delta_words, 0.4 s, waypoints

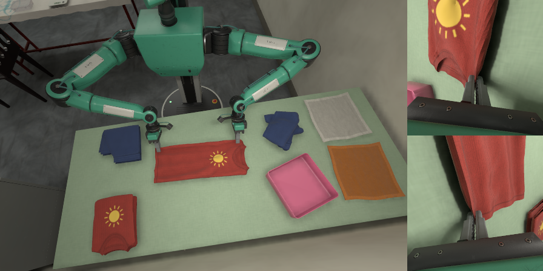R -306 925 335, 3 82 -57, 5 -58 -82, 4. L 124 921 373, 3 82 -57, -5 58 82, 4. Base. Camera 947, -6 91 40, 100 6 0

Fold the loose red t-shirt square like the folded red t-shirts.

R near 1 tipaway 0 close 4 L right 0 tipaway 0 close 1
